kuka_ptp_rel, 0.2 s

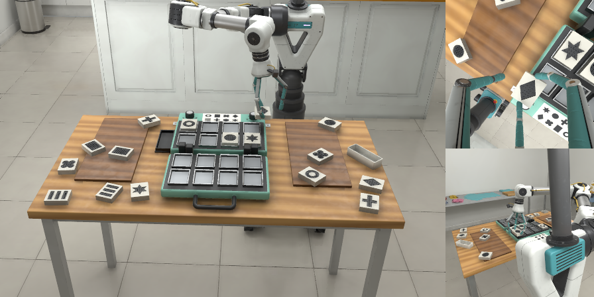R joints 124 49 -100 116 111 -81 153, 573 -137 105, 0 17 -98, 5 -98 -17, 79, tips 0 -45 199, 40 23 200, -41 23 200. Torso joints 199. Base. Camera 2240 -232 976, -85 -4 -53, -5 100 0

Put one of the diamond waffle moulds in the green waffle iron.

PTP_REL {A1 -1.50, A2 0.94, A3 0.32, A4 -4.31, A5 -0.12, A6 -0.11, A7 -3.99}
GRIP(64.5)
